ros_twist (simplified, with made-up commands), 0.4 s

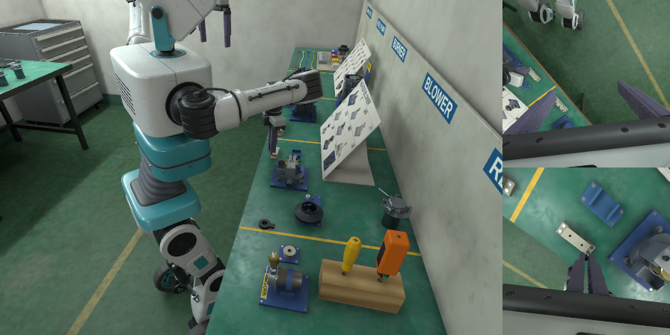R 455 5 49, 0 0 -100, -23 -97 0, 8. L 379 330 425, 0 0 -100, -32 95 0, 128. Base. Camera -195 -845 713, 44 68 -58, 84 -54 0

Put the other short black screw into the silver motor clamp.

right_twist: {linear: {x: -0.027, y: -0.113, z: 0.137}, angular: {x: 0.00, y: -0.01, z: -0.23}}
right_gripper: {position: 0.000}
left_twist: {linear: {x: 0.000, y: 0.000, z: 0.000}, angular: {x: 0.00, y: 0.00, z: 0.00}}
left_gripper: {position: 0.128}
cmd_vel: {linear: {x: 0.000, y: 0.000}, angular: {z: 0.000}}
